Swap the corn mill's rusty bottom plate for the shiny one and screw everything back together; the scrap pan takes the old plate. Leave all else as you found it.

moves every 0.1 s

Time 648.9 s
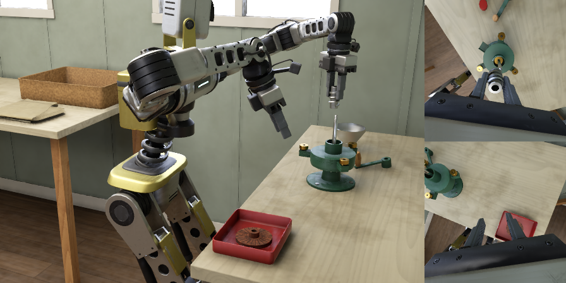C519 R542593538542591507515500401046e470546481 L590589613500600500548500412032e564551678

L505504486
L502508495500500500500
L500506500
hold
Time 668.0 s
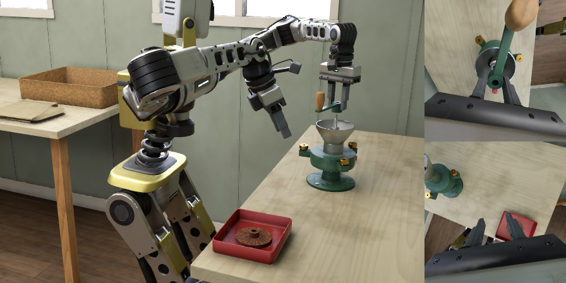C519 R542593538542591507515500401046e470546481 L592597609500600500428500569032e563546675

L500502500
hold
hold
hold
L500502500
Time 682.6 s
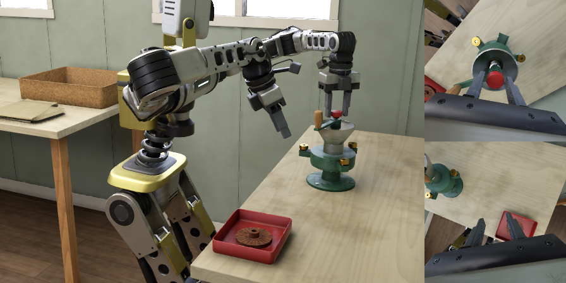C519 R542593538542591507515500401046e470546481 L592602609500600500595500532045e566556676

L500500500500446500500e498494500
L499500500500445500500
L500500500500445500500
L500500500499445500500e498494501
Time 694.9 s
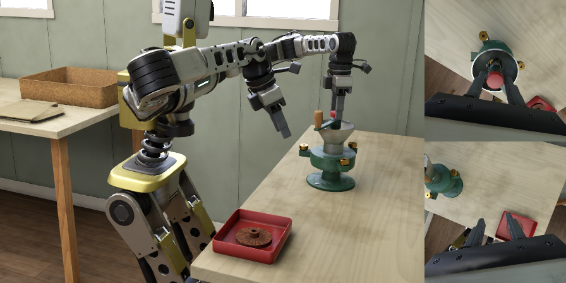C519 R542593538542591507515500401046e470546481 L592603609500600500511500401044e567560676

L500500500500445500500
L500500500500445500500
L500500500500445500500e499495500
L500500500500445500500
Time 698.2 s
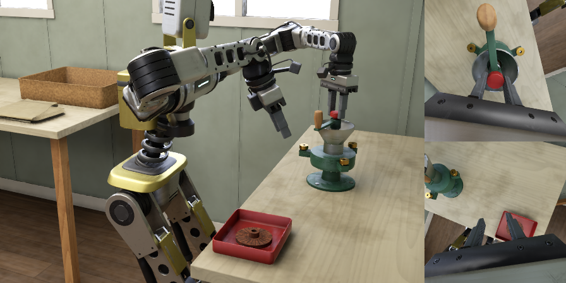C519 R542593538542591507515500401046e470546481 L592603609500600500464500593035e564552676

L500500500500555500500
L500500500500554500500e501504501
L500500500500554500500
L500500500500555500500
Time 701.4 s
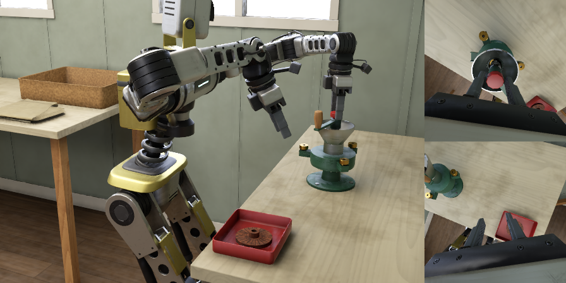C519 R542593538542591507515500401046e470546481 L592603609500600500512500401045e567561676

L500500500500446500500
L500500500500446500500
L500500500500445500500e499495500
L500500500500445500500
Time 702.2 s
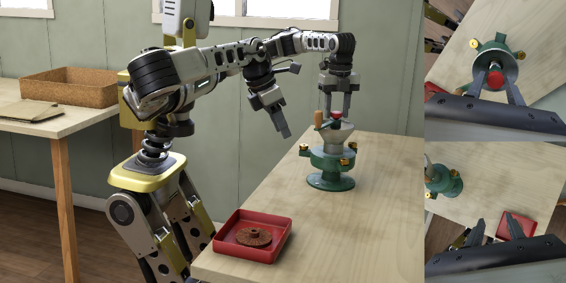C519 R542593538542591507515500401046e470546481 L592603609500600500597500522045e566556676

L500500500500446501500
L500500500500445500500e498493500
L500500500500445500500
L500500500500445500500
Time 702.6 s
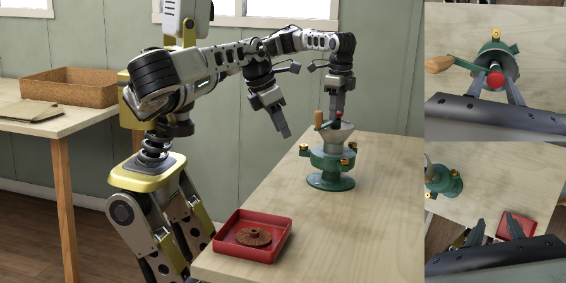C519 R542593538542591507515500401046e470546481 L592603609500600500549500587045e565554676

L500500500500445500500e498494500
L500500500500446500500
L499500500500446500500
L500500500500445500500e498494500
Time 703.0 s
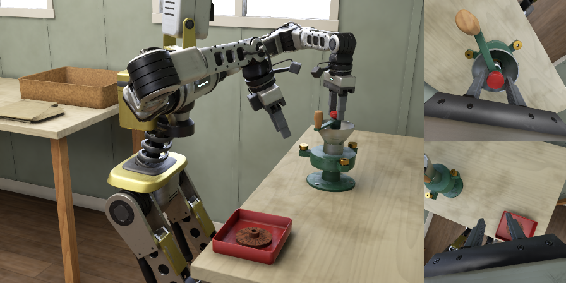C519 R542593538542591507515500401046e470546481 L592603609500600500468500595045e565552676

L500500500500445500500
L500500500500445500500
L500500500500449500500e498493499
L500500500500469500500
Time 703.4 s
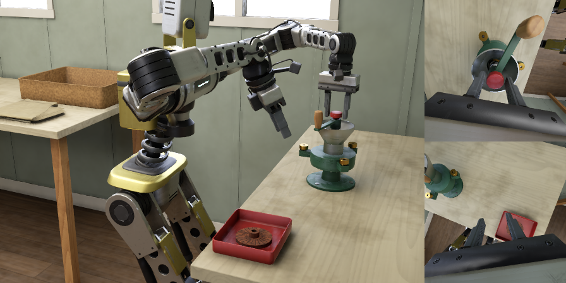C519 R542593538542591507515500401046e470546481 L592603609500600500409500541045e564549676

L500500500500490500500
L500500500
L500500500500500500478
hold
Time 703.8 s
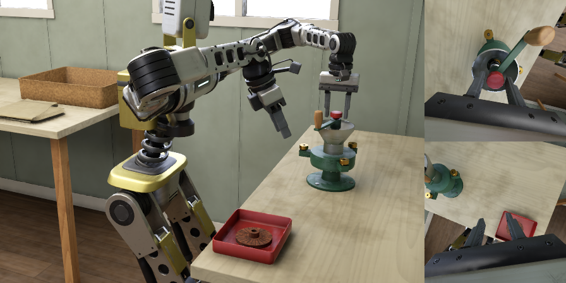C519 R542593538542591507515500401046e470546481 L592603609500600500406500533036e564549675

hold
hold
L500500500500504500500
L500500500500522500500
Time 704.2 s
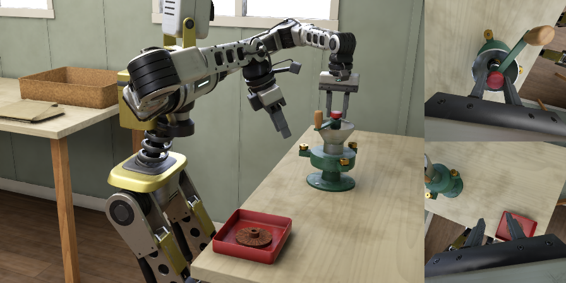C519 R542593538542591507515500401046e470546481 L592603609500600500406500535035e564549675

L500500500500542500500
L500500500500551500500e501505502
L500500500500553500500
L500500500500553500500
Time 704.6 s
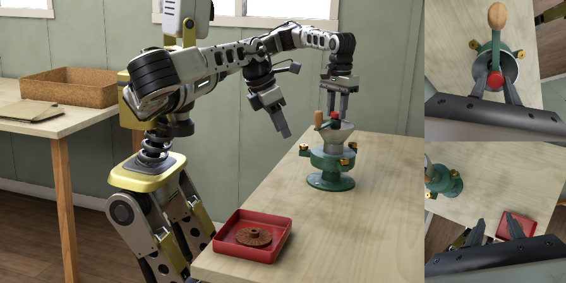C519 R542593538542591507515500401046e470546481 L592603609500600500452500588035e564552676

L500500500500553500500e501504501
L500500500500553500500
L500500500500553500500
L500500500500553500500
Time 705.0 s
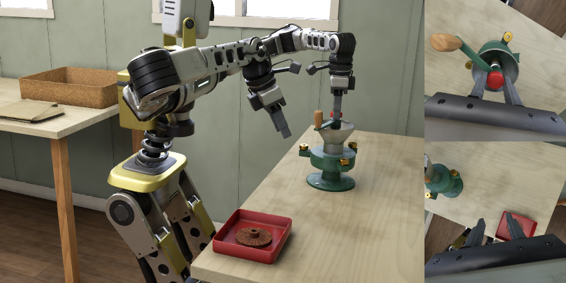C519 R542593538542591507515500401046e470546481 L592603609500600500531500595035e565554676

L500500500500553500500e501503500
L500500500500553500500
L500500499500553500500
L500500499500553500500e501503499
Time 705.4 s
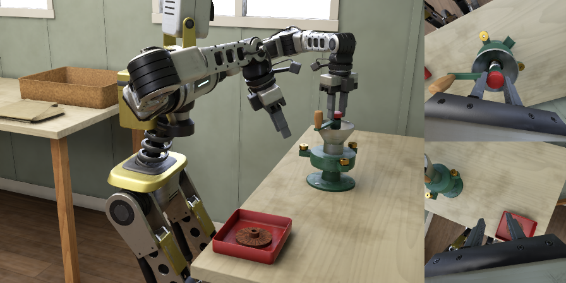C519 R542593538542591507515500401046e470546481 L592603609500600500590500543035e566556676

L500500499500553500500
L500500499500553500500
L500500499500553500500e501504500
L500500499500552500500
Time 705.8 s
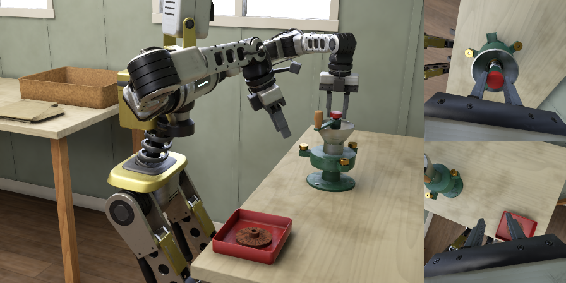C519 R542593538542591507515500401046e470546481 L592603609500600500594500465035e566558676

L500500499500552500500
L500500499500553500500e500502501
L499500500500554500500
L499500500500553500500
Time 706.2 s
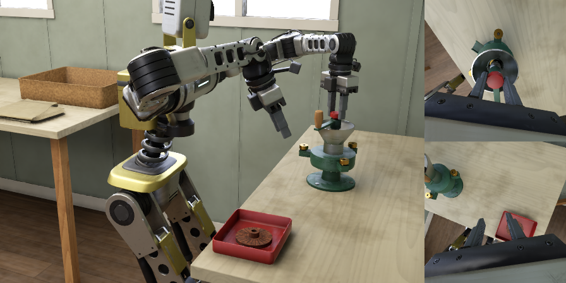C519 R542593538542591507515500401046e470546481 L592603609500600500539500408035e567559676

L499500500500553500500e501503499
L499500500500553500500
L499500500500550500500
L499500500500532500500
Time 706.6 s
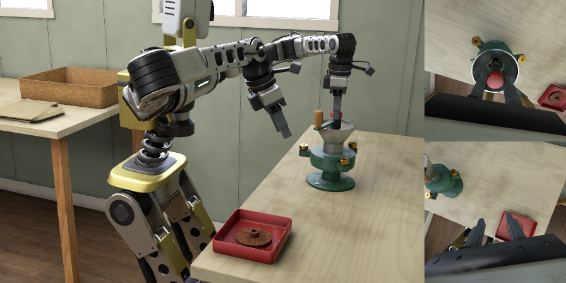C519 R542593538542591507515500401046e470546481 L592603609500600500472500404035e567561676

hold
hold
hold
L500500500500503500516
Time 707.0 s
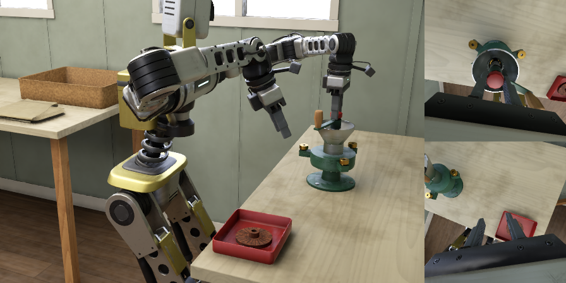C519 R542593538542591507515500401046e470546481 L592603609500600500457500410035e567562676

hold
hold
hold
hold
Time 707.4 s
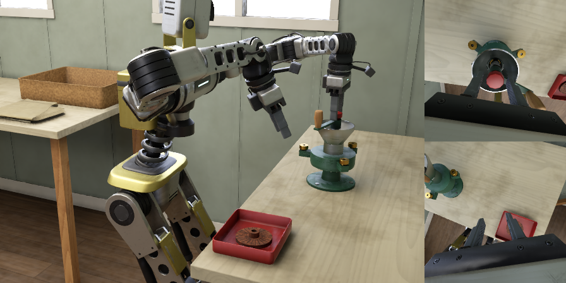C519 R542593538542591507515500401046e470546481 L592603609500600500454500411051e567562676

hold
L500493500
L500484500500498500500
L498474505500493500500e497487501
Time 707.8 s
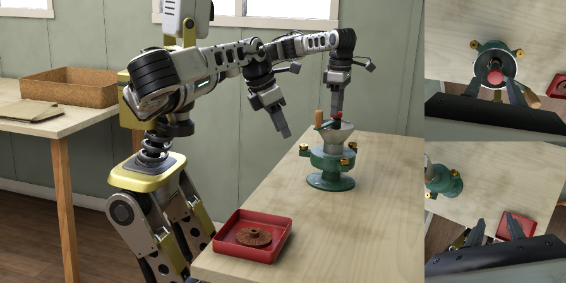C519 R542593538542591507515500401046e470546481 L591598609500600500457500410051e567560675

L495470511500489500530e494484507
L492472519500485500500e492487513
L489478526500484500500e488488521
L487483529500484500500e485489526
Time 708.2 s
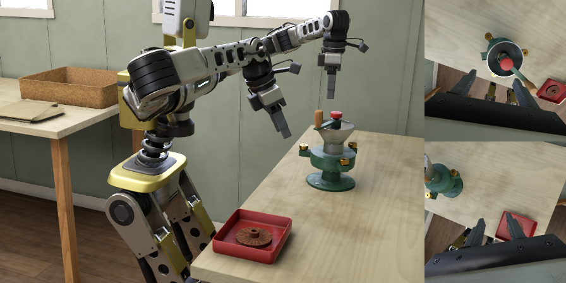C519 R542593538542591507515500401046e470546481 L587587619501600500478500402081e563554682

L487487529500484501500e485493525
L488490526500487501500
L490492523501491500500
L493494517501495500500
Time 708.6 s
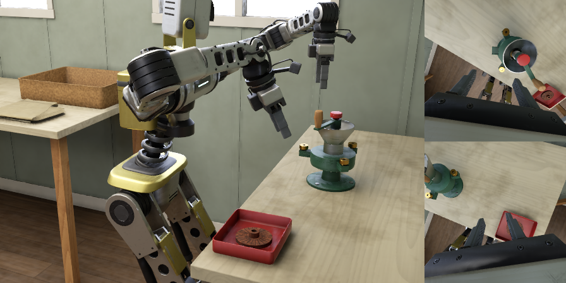C519 R542593538542591507515500401046e470546481 L582583630500600500495500400081e557553692

L496496511
L498498505
L499500501500500500500
hold
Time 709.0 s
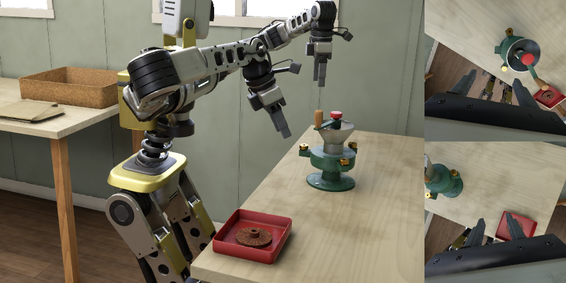C519 R542593538542591507515500401046e470546481 L582582632500600500496500400081e556553694

hold
hold
hold
hold
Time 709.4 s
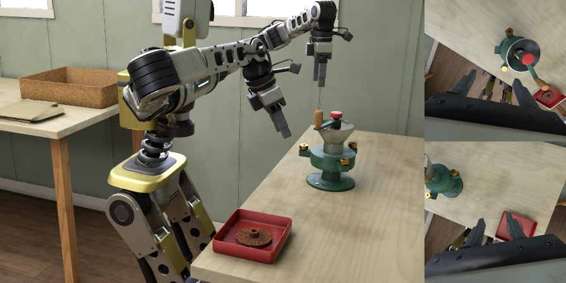C519 R542593538542591507515500401046e470546481 L582582632500600500496500400081e556553694

hold
hold
hold
hold
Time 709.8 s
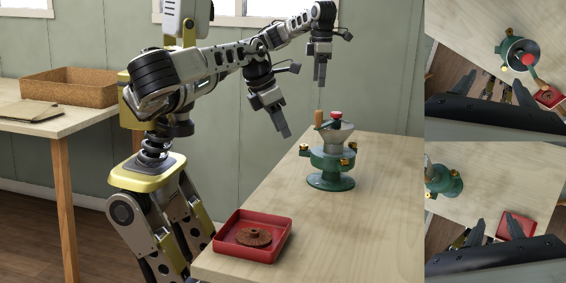C519 R542593538542591507515500401046e470546481 L582582632500600500496500400081e556553694

done
